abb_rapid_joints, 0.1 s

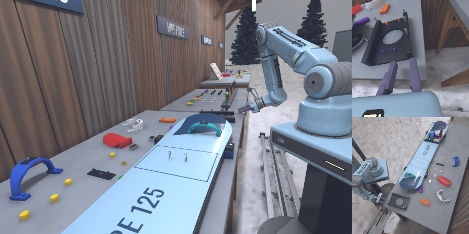R joints 98 56 -13 135 77 98 -36, 100 -413 37, 79 -49 -36, -52 -85 -1, 28. Torso joints 568. Base. Camera 715 425 325, -25 -92 -30, -96 28 -7
MoveAbsJ [98.3,55.8,-12.8,134.6,76.9,97.8,-36.0], vmax, fine, tool0;
g_MoveTo 27.9;
Set_torso [568.1];
Set_base [0.0,0.0,0.0];

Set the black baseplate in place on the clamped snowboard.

MoveAbsJ [98.2,55.6,-12.7,134.8,77.0,97.8,-36.1], vmax, fine, tool0;
Set_base [0.0,-0.1,0.0];
